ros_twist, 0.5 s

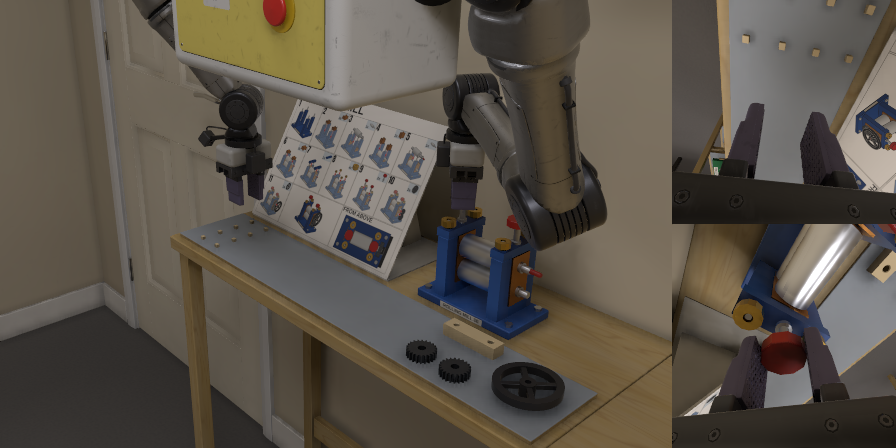R 404 84 186, 0 0 -100, -75 -66 0, 34. L 237 478 118, 0 0 -100, 100 -1 0, 34. Base. Camera -568 -680 668, 61 68 -40, 75 -67 1

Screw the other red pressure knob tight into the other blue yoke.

right_twist: {linear: {x: -0.001, y: -0.001, z: 0.000}, angular: {x: 0.01, y: 0.00, z: -0.63}}
right_gripper: {position: 0.027}
left_twist: {linear: {x: 0.000, y: 0.000, z: 0.000}, angular: {x: 0.00, y: 0.00, z: 0.00}}
left_gripper: {position: 0.034}
cmd_vel: {linear: {x: 0.000, y: 0.000}, angular: {z: 0.000}}
